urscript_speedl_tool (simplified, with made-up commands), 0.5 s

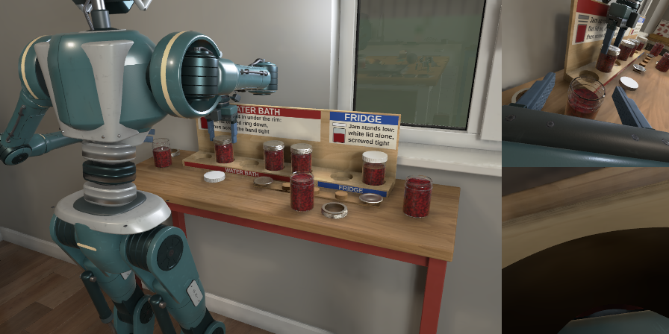R -120 421 1397, 0 100 0, 89 0 -46, 81. L -392 411 1443, 98 17 14, 14 1 -99, 88. Base. Camera 531, -2 36 93, 100 5 0

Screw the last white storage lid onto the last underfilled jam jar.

right: speedl(in_tool([-0.043, 0.012, -0.035, 0.00, -0.01, -0.19]), a=5)
right: rq_move(60)
left: speedl(in_tool([0.000, 0.000, 0.000, 0.00, 0.00, 0.00]), a=5)
left: rq_move(51)
set_base([0.000, 0.000, 0.000])
